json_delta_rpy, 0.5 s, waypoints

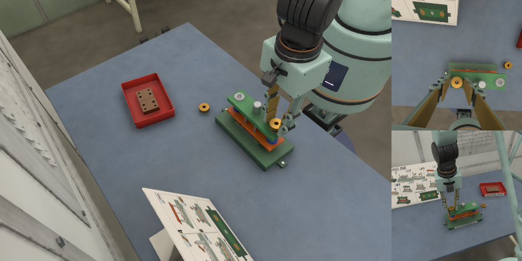R 501 96 158, 0 0 -100, -10 -100 0, 45. Base. Camera 929 376 790, -31 -50 -81, -81 59 -6

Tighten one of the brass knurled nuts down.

{"arm": {"position": {"x": -0.1, "y": -0.2, "z": 0.0}, "rotation": {"roll": 0.0, "pitch": 0.0, "yaw": -2.1}, "grip": 0.14}}
